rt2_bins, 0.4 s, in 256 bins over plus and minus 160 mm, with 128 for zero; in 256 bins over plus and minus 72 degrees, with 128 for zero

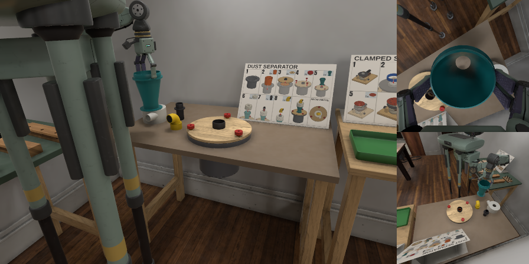R 511 -195 270, -1 1 -100, 88 47 0, 114. Base. Camera -527 -283 437, 91 -10 -40, -13 -99 -5

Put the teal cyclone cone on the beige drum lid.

0 111 55 122 128 128 128 32 128 128 128
